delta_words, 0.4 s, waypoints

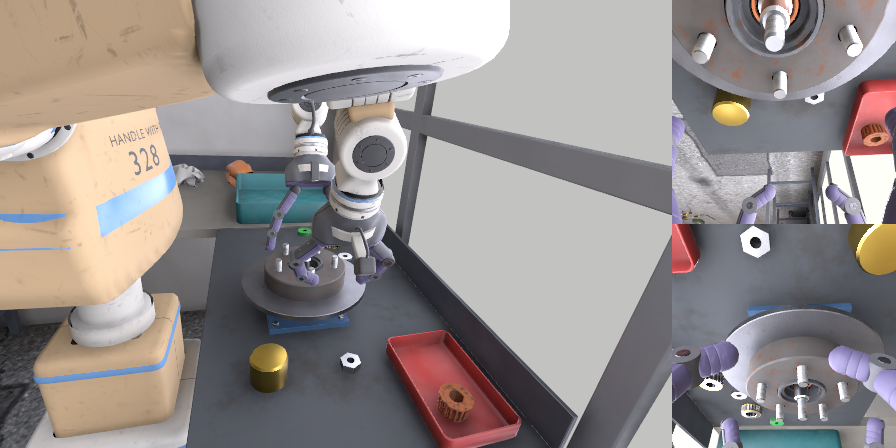R 22 267 430, -6 94 35, -99 0 -17, 54, tips 0 -36 134, 0 35 135. L -21 259 543, 10 92 -38, 97 0 24, 126, tips 0 74 146, 0 -74 147. Base. Camera 427, 3 38 92, 100 -8 0

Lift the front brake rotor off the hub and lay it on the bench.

R left 18 up 9 away 8 tipaway 2 ccw 5 open 1t500500500i500500500 L right 1 away 1 tipaway 0t500500499i500500500 B500500500
